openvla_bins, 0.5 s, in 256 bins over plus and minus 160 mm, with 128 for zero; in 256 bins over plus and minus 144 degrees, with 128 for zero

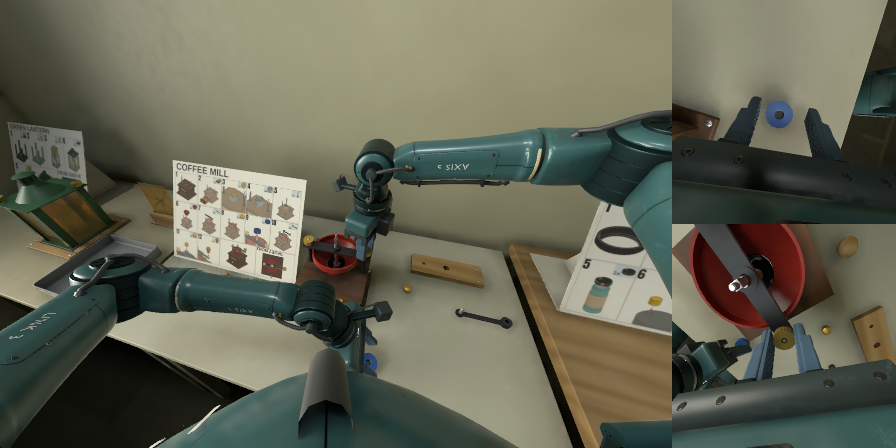R 65 58 499, 0 75 66, 56 -55 62, 24. L 71 273 460, 50 70 51, -15 65 -74, 53. Base. Head -2 41. Camera 558, 0 -75 -66

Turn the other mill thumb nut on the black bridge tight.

128 128 128 129 171 166 31 128 128 128 128 128 128 122 128 128 128 128 128
